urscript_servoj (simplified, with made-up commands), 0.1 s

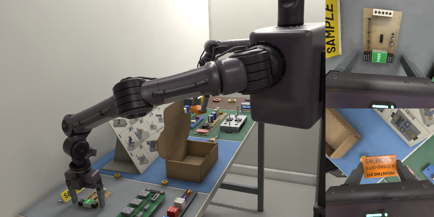R joints 88 54 -89 92 -73 7 64, 548 -220 182, 13 28 -95, 91 -42 0, 74. L joints 80 44 -109 48 -63 15 28, 574 425 20, 3 -7 -100, -95 -33 0, 101. Torso joints 844. Base. Camera -284 968 616, 64 -72 -28, -76 -64 -8
right: servoj([1.5370, 0.9355, -1.5488, 1.6080, -1.2812, 0.1149, 1.1195])
right: rq_move(84)
left: servoj([1.3979, 0.7636, -1.9050, 0.8385, -1.1001, 0.2662, 0.4823])
left: rq_move(21)
set_torso([0.844])
set_base([0.000, 0.000, 0.0000])

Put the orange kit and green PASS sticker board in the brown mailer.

right: rq_move(89)
left: servoj([1.3933, 0.7557, -1.9061, 0.8257, -1.0986, 0.2713, 0.4793])
left: rq_move(28)
set_base([0.000, 0.000, 0.0001])
